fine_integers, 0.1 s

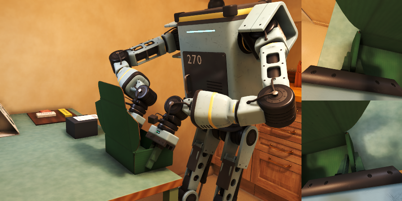R 460 -52 839, 58 1 -82, -1 -100 -2, 18. L 465 168 827, 54 -1 -84, -1 -100 0, 9. Base. Camera 923 895 1205, -53 -83 -19, -84 54 2
46015,-5223,83949,-29795,227,-9505,1825,46525,16815,82674,30083,-107,8857,885,0,0,0

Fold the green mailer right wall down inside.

46070,-5715,83799,-29965,216,-9471,986,46432,16585,82395,29843,-246,9074,0,-7,-1,-2
